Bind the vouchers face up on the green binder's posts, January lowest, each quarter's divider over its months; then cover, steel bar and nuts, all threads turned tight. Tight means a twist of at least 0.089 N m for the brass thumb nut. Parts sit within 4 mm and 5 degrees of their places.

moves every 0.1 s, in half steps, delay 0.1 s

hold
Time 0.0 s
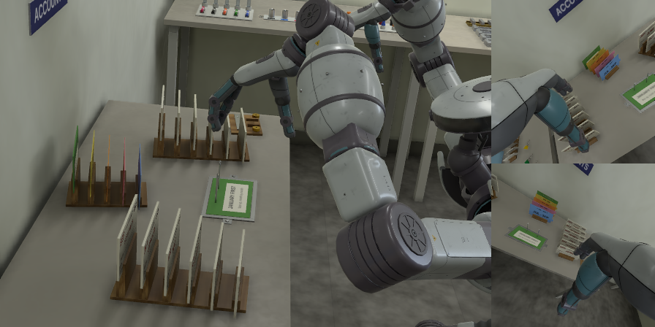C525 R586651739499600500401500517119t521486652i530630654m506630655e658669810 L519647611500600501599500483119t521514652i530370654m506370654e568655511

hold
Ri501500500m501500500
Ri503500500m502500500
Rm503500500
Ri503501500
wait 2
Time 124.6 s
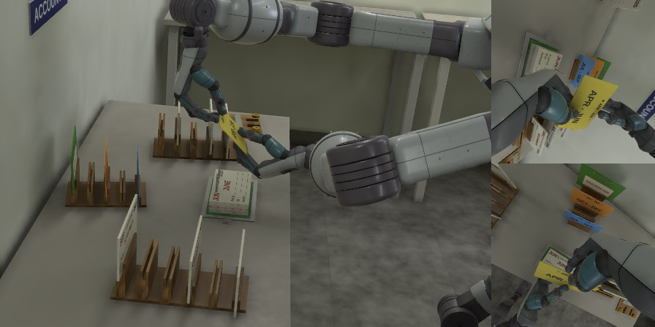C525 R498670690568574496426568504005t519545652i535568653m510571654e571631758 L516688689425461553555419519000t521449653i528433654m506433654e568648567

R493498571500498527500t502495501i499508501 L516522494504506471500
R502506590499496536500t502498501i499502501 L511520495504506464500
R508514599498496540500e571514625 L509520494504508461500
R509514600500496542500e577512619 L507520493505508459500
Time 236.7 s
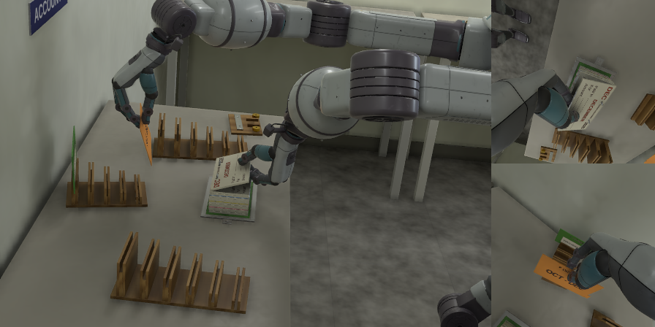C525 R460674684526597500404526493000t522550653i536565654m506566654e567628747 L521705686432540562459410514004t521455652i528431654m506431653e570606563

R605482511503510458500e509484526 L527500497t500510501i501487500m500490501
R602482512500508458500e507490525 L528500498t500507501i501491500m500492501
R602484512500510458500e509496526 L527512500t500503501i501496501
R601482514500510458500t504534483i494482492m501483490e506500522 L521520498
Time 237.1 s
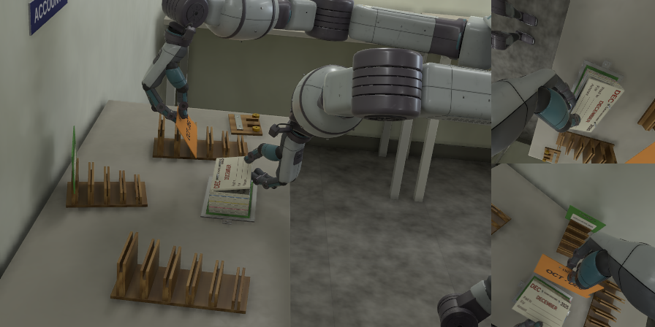C525 R482671687550586498414550499000t522550653i536565654m506566654e569626754 L526706685433541562457411514022t521464653i529421654m506421654e570606562

R592484512502508462500e506502519 L518524498
R580488508502506467500e506504516 L518520498
R555494505502504477500e505502513 L521504498502500501500
R530494502501502486500 L521484498501500506500
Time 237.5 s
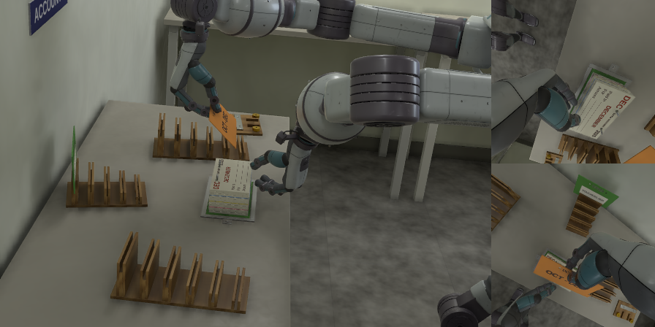C525 R499668689567574496426567504000t521549653i537564654m504566654e571627759 L530709685433541562457410513023t521464653i530420655m506421654e570609561

R512496501t504535483m503482490 L516478499501500516500i500501500
Ri492483491 L503478500502500524500
R500500500500500497500 L494484501505500531500
L490484500506500536500
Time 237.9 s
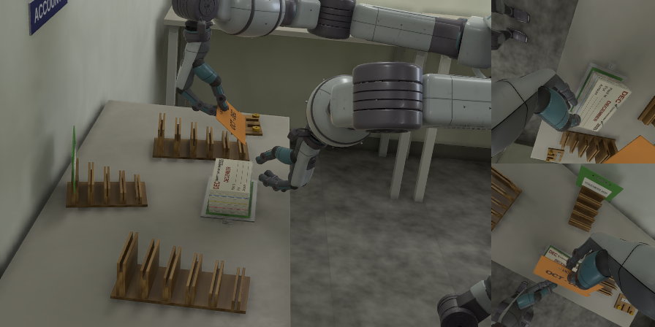C525 R500668689569572496428569504000t521549653i537563653m505566654e571626759 L531704685428530562471405512022t521464653i530421655m506421654e571612558

L490484500505500541500
Ri491482491 L490482500505500541500e501552488
R500500500 L489482502505502541500e502552487
L487482501505502541500e503552490
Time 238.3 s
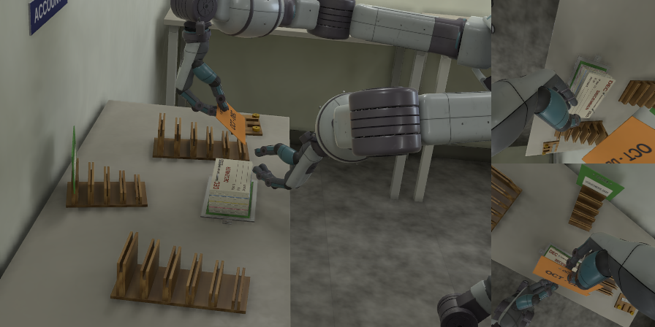C525 R500668689570572496428570504000t521549653i537563653m505566654e571626758 L528700685423508563497401510022t521464653i530421655m506421654e571622555

L488484499508500540500e503558492
L487484501508500540500e504558495
L487484501506500539500
Ri491481490m502481489 L487482501505500541500
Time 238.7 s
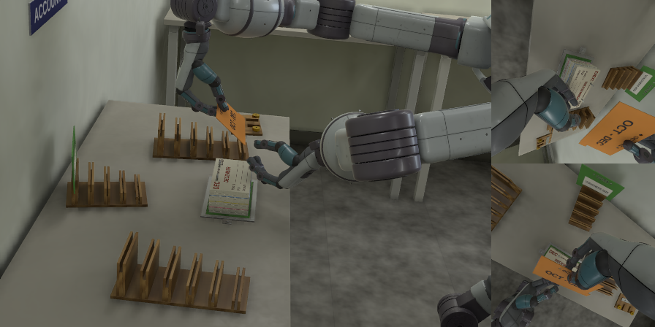C525 R500668689570572496428570504000t521549653i538563653m505566654e571626758 L526695685424485564524403506022t521464653i530421655m506421654e572632554

L487484501505500541500
L487484501505500541500
Rt504535483i495481491m500483490 L484484501506500539500
L483482500506500536500
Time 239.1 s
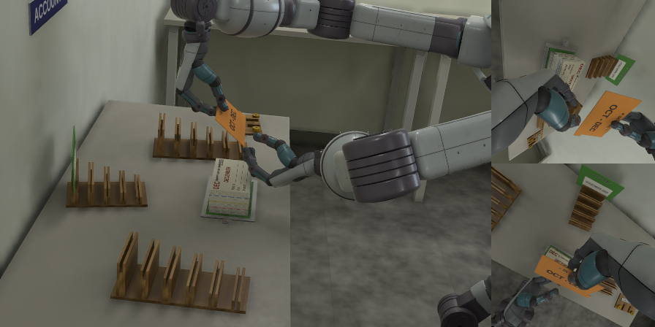C525 R500668689570572496429570504000t520549652i533565654m509566654e571626758 L523691685431463563549413503022t521464653i530421655m506421654e572642555

Rm499485492 L477480501503502527500
Rm496489495 L472476502503500517500e496496505
L469472502
Rt504535483m496487493 L469472502500500503500
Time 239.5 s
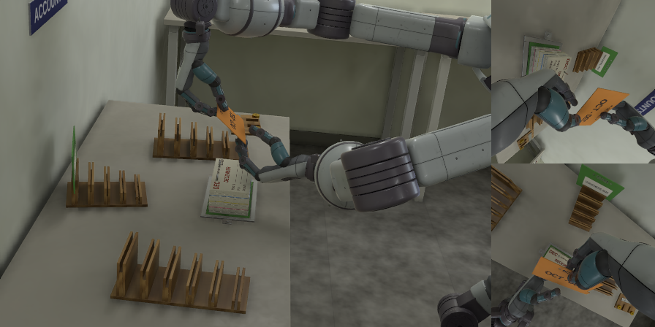C525 R500668689570572496429570504000t521549652i535563653m511567655e571626758 L519686685437453562561420501022t521464653i530421655m506421654e572644555

Rt505535483m497485491 L474480501
L484486501
L493494500
hold
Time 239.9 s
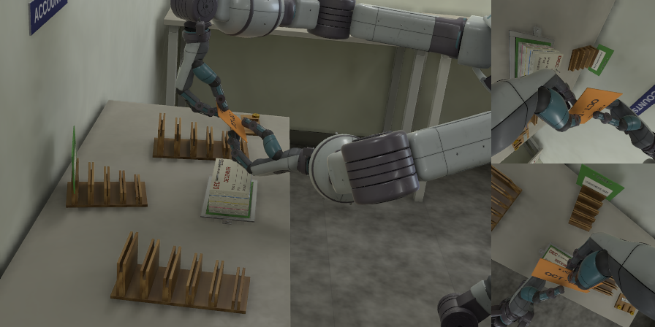C525 R500668689570572496429570504000t521550652i535563653m512567654e571626758 L515682686438453563561421501022t521464653i530421655m506421654e572640555

Rt506535483m495486493
hold
Rm496484492
Rm498482490 L502500501494496501500t500496500i500504500m500503500
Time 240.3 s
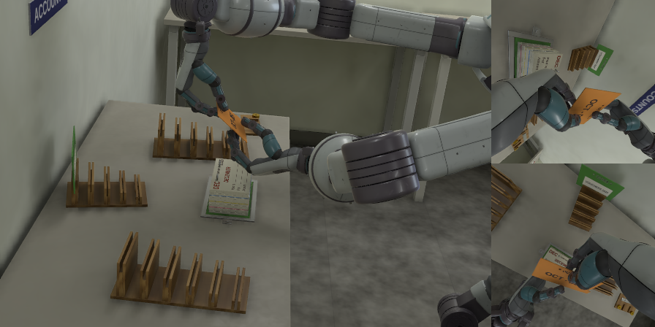C525 R500668689570572496429570504000t520550652i535563653m509567654e571626758 L515682686438453563561421501022t521464653i530421655m506421654e572640555

L502498504484488501500t500495500i500506500m500505500
L502498504480484500500t500495500i500506500
Rt507535483m497483491 L502498504484486498500t500495500i500506500m500505500
L503500502491492499500t500495500i500506500m500505500
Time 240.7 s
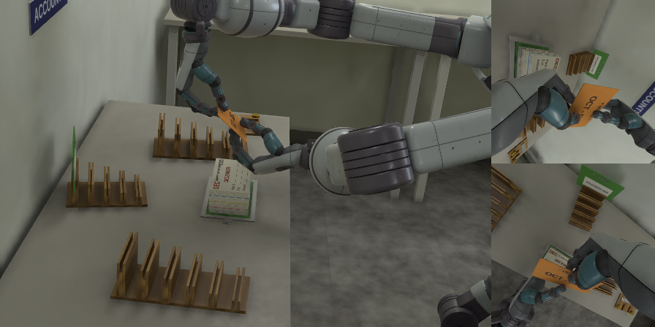C525 R500668689570572496429570504000t520550652i535563653m510567654e571626758 L515682686432460562560422515011t521458653i530428655m506426654e569638559

L502498501t500496500i500506500m500505500
Rm499482490 L498500499500498500500t500495500i500506500m500505500
Lt500495500m500505500
Rm500481489 L500500500t500495500m500505500
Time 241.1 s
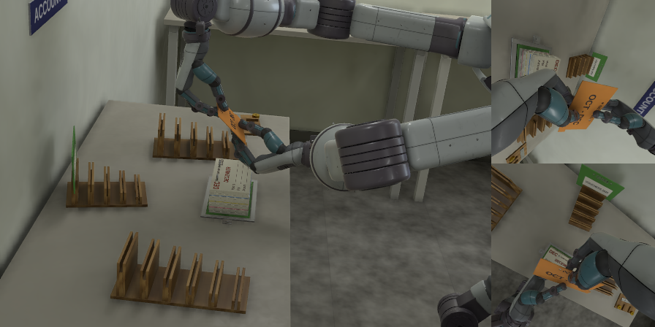C525 R500668689570572496429570504000t520549652i535563653m506567654e571626758 L515682686431461561560422517000t521453654i530434656m506432655e569637560

Rt508536483m501480489 Lt501493498i500507498m500501499
Lt502479491i499516493m500505496
Lt504467484i499524488m501509494
Ri493481491m499482490 Lt505464482i498526487m501511494
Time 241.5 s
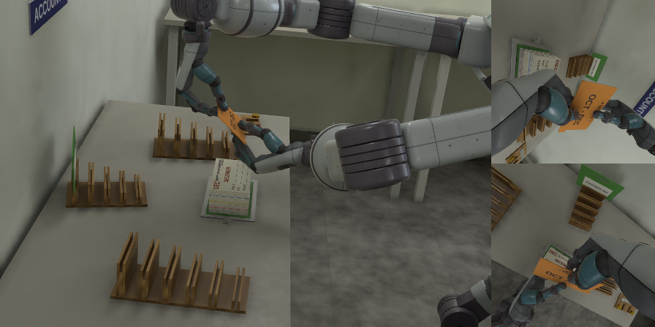C525 R500668689570572496429570504000t521549653i535563654m509567654e571626758 L515682686431461561560422517000t521451653i529435655m506434653e569637560

Rt505528488i495486493m499487493 Li499526487m501511495
R500500500502502501500t502510497i498495498m500495498 L500500500499500502500
Rt501500500i499501500m503500500 L500500500
Rt500499500i499501500m501500500
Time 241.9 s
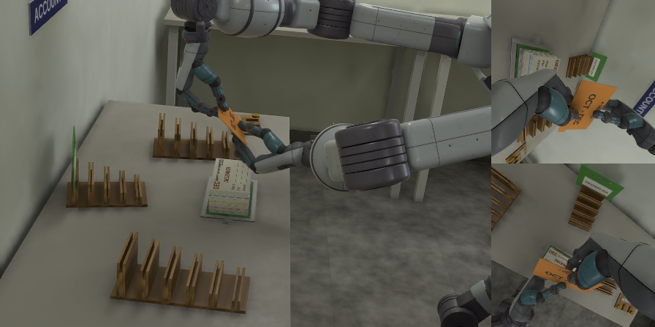C525 R500668689569572496428569505000t521548653i536564654m508568655e571626758 L515682686431461561560422517000t522450652i530435655m506434654e569637560

R498498499i500501500m501501500 L502500501501500498500
R493494500t500500499 L504504501
R483488500499498502500t500498499i500503499m500503499 L507508500501500496500
R464484499498498506500t500494500i500510500m500507499 L513514499500500490500e499496502
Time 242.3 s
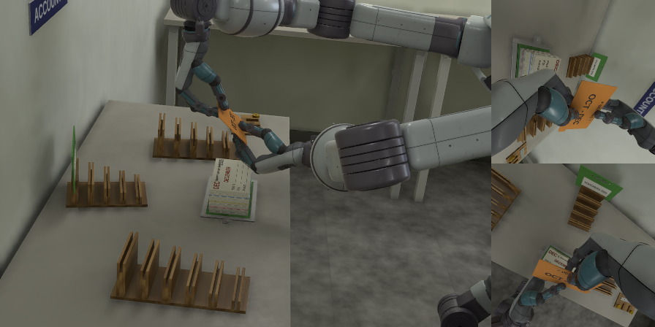C525 R499667689569572496428569505001t521546653i536566654m509569655e570626757 L516683686431461561559421517000t522450652i530435655m506434654e569638560

R445484495499496514500t500493500i499509500 L514516498501500481500e500486497
R426494494500496524500t500496500i499507501 L511516498503500472500
R415504488498494533500t501499500 L507514497503500465500
R408512488498494538500i499501501 L506514499502502462500
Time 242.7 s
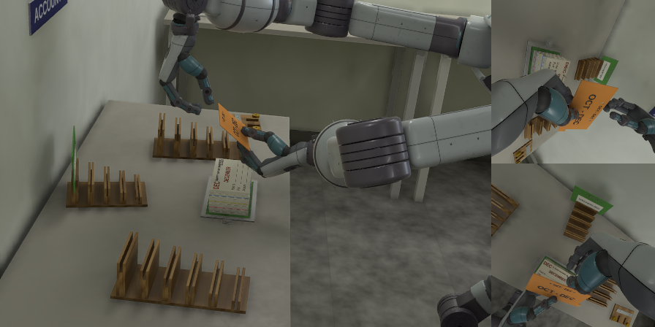C525 R485665687558581497419558501015t521540653i535575654m509576654e568623751 L518687686425472560545412515000t522450652i530435655m506434654e569635559

R406514487498494540500e494500481 L504514501502502460500
R405516488500494542500e496498485 L504514501502502460500
R405516488498492543500 L504514501502502460500
R403516487497492542500 L506516499502502460500
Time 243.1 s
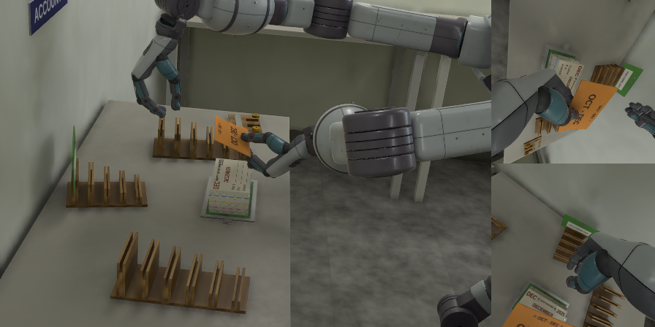C525 R465668685535594499406535497015t522541653i534575655m509576654e567623746 L519691686421492561519403513000t522450652i530435655m506434654e570628556

R403516487497492542500 L503512500502502460500
R405518488498494543500 L503514500502502460500
R406520487498494543500e494520481 L503514500502502460500
R405518488497494542500e495520477 L503516500502502460500
